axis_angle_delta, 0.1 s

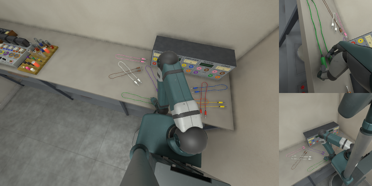R 329 137 854, 12 -14 -98, 76 65 0, 17, tips 17 24 107, 17 70 108, 6 43 74. Base. Camera -2 189 1778, 40 11 -91, 26 -96 0

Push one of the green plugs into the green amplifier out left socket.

position: 0.0 0.0 -0.2; gripper: 1.7; thumb: 0.0 -0.1 0.0; index: 0.0 0.0 0.0; middle: 0.0 0.0 -0.1
base: 0.0 0.0 0.0
